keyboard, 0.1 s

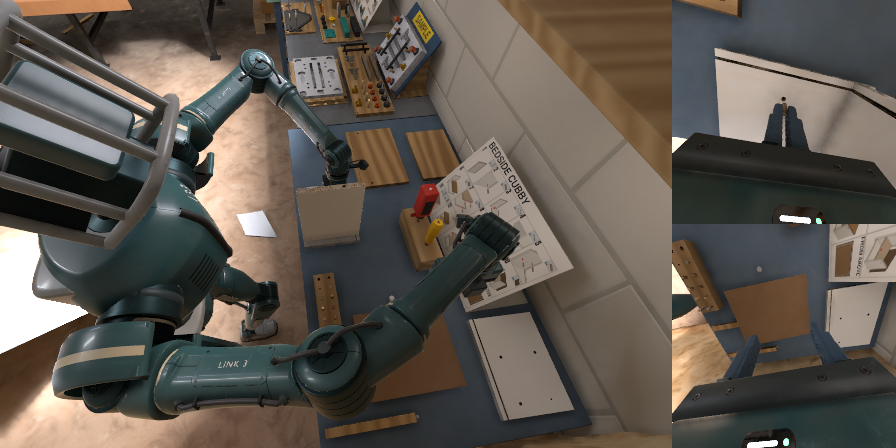R 240 618 227, 0 100 -4, 98 1 20, 70. L 12 828 617, 1 100 0, 15 -1 -99, 6. Base. Camera 1712, 1 85 53, 100 -1 0

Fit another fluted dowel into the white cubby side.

L> d1 x6
